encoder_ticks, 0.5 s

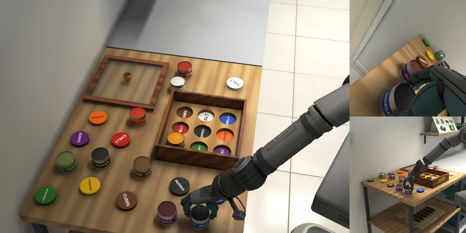R joints -60 34 -7 99 -47 21 74, 403 395 859, 0 0 -100, 93 37 0, 46, tips 13 9 104, 18 68 106, 3 68 105. Torso joints 517. Base. Camera 97 966 1887, 39 -58 -72, -83 -55 -1
1366,2438,1965,3177,1512,2288,2889,46,13,9,104,18,68,106,3,68,105,517,0,0,2048

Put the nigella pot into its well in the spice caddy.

1431,2361,2022,3193,1565,2325,2780,30,15,32,100,17,53,103,3,60,104,517,0,0,2048
